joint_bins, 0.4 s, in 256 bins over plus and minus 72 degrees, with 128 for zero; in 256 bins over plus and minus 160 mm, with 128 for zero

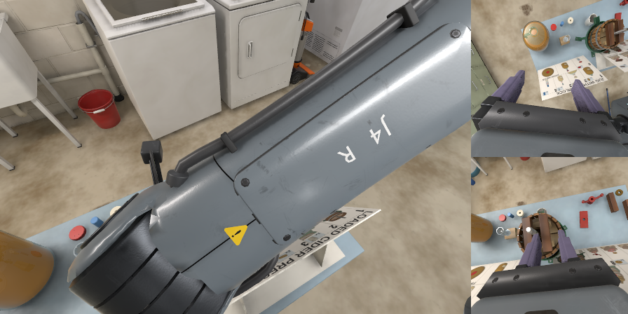R joints 139 9 -108 122 -69 2 22, 444 -7 323, 59 0 -81, 0 -100 0, 35. L joints 168 6 135 78 77 73 3, 434 442 563, 18 -11 -98, -48 -88 1, 94. Torso joints 641. Base. Head -29 53. Camera 225 -35 706, 53 -29 -80, -48 -88 0

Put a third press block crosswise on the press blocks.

130 148 120 127 131 126 105 109 128 128 128 128 128 128 128 255 129 128 128 128 128 128
